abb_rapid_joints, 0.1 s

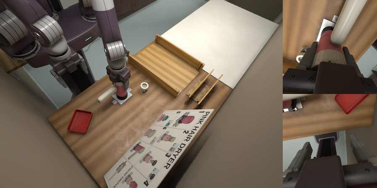R joints -16 1 19 128 -1 32 16, 314 -119 1052, -1 -1 -100, 0 -100 1, 94. L joints -24 33 18 96 0 33 -55, 434 25 966, 0 0 -100, -98 -19 0, 58. Torso joints 769. Base. Camera 752 -204 1551, -31 39 -87, 73 68 5
T_ROB_R: MoveAbsJ [-15.8,1.1,19.5,127.6,-0.5,32.2,16.3], vmax, fine, tool0;
T_ROB_R: g_MoveTo 94.0;
T_ROB_L: MoveAbsJ [-23.8,33.2,17.6,96.5,-0.4,32.9,-54.7], vmax, fine, tool0;
T_ROB_L: g_MoveTo 58.2;
Set_torso [769.1];
Set_base [0.0,0.0,0.0];

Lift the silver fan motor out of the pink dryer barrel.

T_ROB_R: MoveAbsJ [-15.8,1.0,19.5,127.6,-0.5,32.2,16.3], vmax, fine, tool0;
T_ROB_L: MoveAbsJ [-23.9,32.0,17.1,96.9,-0.4,34.3,-54.6], vmax, fine, tool0;
T_ROB_L: g_MoveTo 48.4;
Set_base [0.2,-0.1,0.0];
